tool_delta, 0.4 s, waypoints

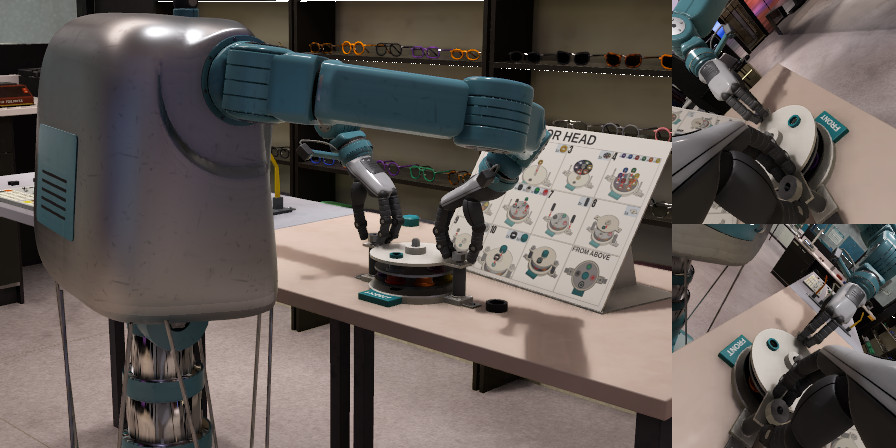R 204 393 1633, 0 100 0, -67 0 75, 32, tips 15 24 124, 24 70 125, 7 70 125. L 68 395 1772, 0 100 0, -71 0 70, 31, tips 15 -23 124, 24 -70 125, 7 -70 125. Base. Camera 1340, 0 21 98, 100 0 0

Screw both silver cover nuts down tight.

R500501500501499423499t500500500i500500500m500500500 L500499500500500422501t500500500i500500500 B500500500
